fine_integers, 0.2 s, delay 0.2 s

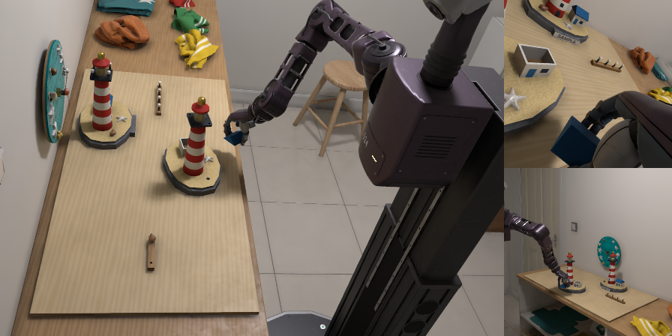R 312 -438 85, 0 0 -100, 66 -76 0, 43, tips 12 11 105, 20 66 105, 5 66 105, -9 35 50, -18 34 45. Base. Camera 578 793 1032, -20 -74 -64, -98 12 17
31243,-43768,8540,29429,10982,-69,4258,1202,1065,10455,1993,6575,10531,534,6592,10508,-874,3513,4953,-1800,3383,4540,0,0,0

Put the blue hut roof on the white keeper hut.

34314,-43959,10348,27920,14396,-74,2795,1402,1766,10455,2004,6290,10449,519,6347,10437,-892,3535,4924,-1763,3378,4538,3,16,0
